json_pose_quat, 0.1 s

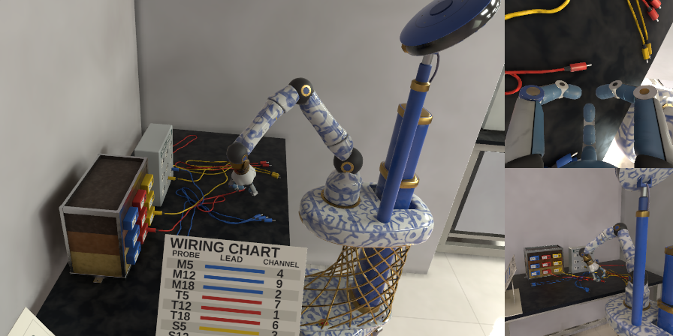R 438 -36 41, -27 -44 -86, -96 13 23, 25, tips 0 -21 133, 18 10 133, -17 11 132. Base. Camera 710 1411 990, -17 -85 -50, -99 15 7
{"arm": {"position": [0.438, -0.036, 0.041], "rotation": [0.259, 0.655, -0.706, 0.074], "gripper": 0.025, "thumb": [0.000, -0.021, 0.133], "index": [0.018, 0.010, 0.133], "middle": [-0.017, 0.011, 0.132]}, "base": [0.000, 0.000, 0.000]}

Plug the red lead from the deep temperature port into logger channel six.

{"arm": {"position": [0.442, -0.047, 0.035], "rotation": [0.263, 0.607, -0.748, 0.057], "middle": [-0.017, 0.011, 0.133]}}
